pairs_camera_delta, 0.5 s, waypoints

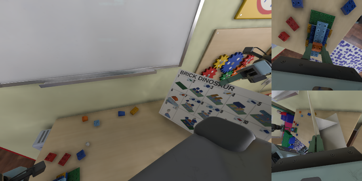R 400 -34 417, -72 46 52, 56 -6 83, 3. L -346 358 308, -1 76 65, 43 59 -68, 30. Base. Camera 564, 0 -76 -65

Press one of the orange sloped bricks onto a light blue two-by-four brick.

R: position x=+0 y=-1 z=-1 rotation rx=-0.4 ry=+0.0 rz=-0.1 grip=-3 | L: position x=+0 y=+8 z=+6 rotation rx=+0.0 ry=+0.1 rz=-0.2 grip=-30 | base forward=+0 left=+1 turn_left=+0.0
